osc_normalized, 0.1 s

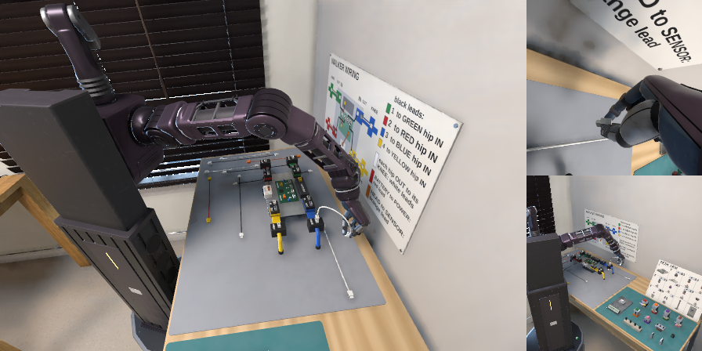R 62 -677 75, -29 29 -91, -28 -94 -21, 0, tips 13 31 104, 16 47 105, 6 38 53, -9 36 47, -18 35 43. Base. Camera -435 -604 646, 76 26 -60, 27 -96 -8

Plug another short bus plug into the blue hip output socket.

[-0.002, 0.015, 0.086, -0.067, 0.064, 0.071, 1.00, -0.023, -0.007, 0.001, 0.000, 0.000, 0.000, 0.000, 0.000, 0.000, 0.000, 0.000, 0.000, 0.000, 0.000, 0.000, 0.000, 0.000, 0.000]
